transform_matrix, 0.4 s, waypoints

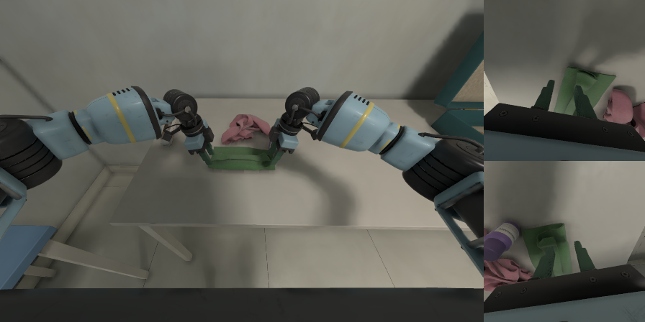R 587 -111 79, -1 23 -97, -100 -4 0, 39. L 589 114 73, -1 -23 -97, 100 -4 0, 38. Base. Head 0 49. Camera 195 0 501, 66 0 -75, 0 -100 0
right matrix: 0.038 -0.999 -0.012 0.587 -0.972 -0.040 0.234 -0.111 -0.234 0.003 -0.972 0.079; gripper: 0.039
left matrix: 0.042 0.999 -0.006 0.589 0.972 -0.043 -0.232 0.114 -0.232 0.004 -0.973 0.073; gripper: 0.038
base: 0.000 0.000 0.000
head: -0.001 0.852

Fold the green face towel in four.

right matrix: -0.006 -1.000 -0.010 0.588 -0.970 0.004 0.243 -0.108 -0.242 0.011 -0.970 0.074
left matrix: 0.001 1.000 -0.002 0.589 0.970 -0.001 -0.242 0.112 -0.242 -0.001 -0.970 0.068
